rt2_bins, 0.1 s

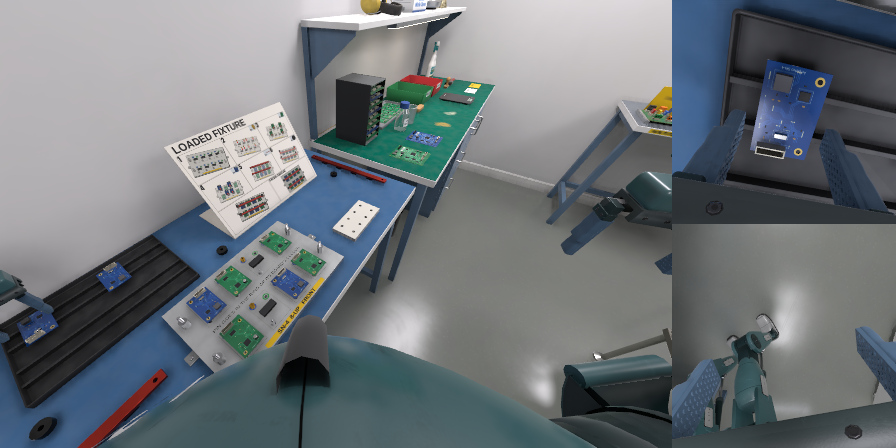R 266 -446 269, 0 0 -100, -39 -92 1, 110. L 362 643 45, 0 -1 -100, 76 -64 0, 61. Base. Camera 110 -8 538, 70 -7 -72, -10 -99 0

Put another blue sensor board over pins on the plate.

0 128 128 128 128 128 128 0 128 128 128 128 128 128 114 128 128 128
